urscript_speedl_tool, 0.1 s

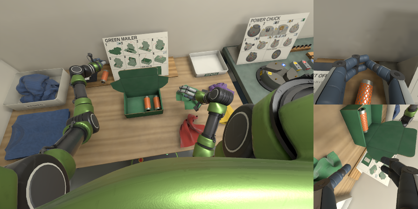R 163 664 384, -73 45 51, -52 -85 1, 70, tips 0 -44 145, 12 43 146, -12 43 147. L -411 692 666, -11 47 87, 99 1 12, 0, tips 0 7 138, 12 -2 141, -12 -3 140. Base. Camera 1626, 0 91 42, 100 0 0

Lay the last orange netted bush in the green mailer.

speedl(in_tool([0.000, 0.000, 0.000, 0.00, 0.00, 0.00]), a=5) # right
rq_move(114) # right
set_thumb([0.000, 0.000, 0.000]) # right
set_index([0.000, 0.000, 0.000]) # right
set_middle([0.000, 0.000, 0.000]) # right
speedl(in_tool([-0.002, 0.006, -0.066, 0.00, -0.03, 0.22]), a=5) # left
rq_move(247) # left
set_thumb([0.000, 0.071, 0.046]) # left
set_index([0.000, -0.056, 0.038]) # left
set_middle([0.000, -0.051, 0.036]) # left
set_base([0.000, 0.000, 0.00])
